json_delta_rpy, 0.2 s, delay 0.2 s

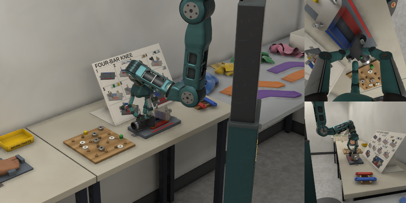R 329 -135 85, 0 1 -100, 15 99 1, 38, tips 0 -25 152, 26 15 153, -23 13 152. Base. Camera -185 1736 1052, 22 -88 -42, -97 -24 -1

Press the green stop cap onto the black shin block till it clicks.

{"arm": {"position": {"x": 12.8, "y": 20.6, "z": 2.1}, "rotation": {"roll": -0.1, "pitch": 0.1, "yaw": 12.1}, "grip": 0.19, "thumb": {"thumb_x": 0.0, "thumb_y": -1.5, "thumb_z": 2.5}, "index": {"index_x": 3.0, "index_y": 2.2, "index_z": 3.1}, "middle": {"middle_x": -3.8, "middle_y": 1.8, "middle_z": 3.1}}}
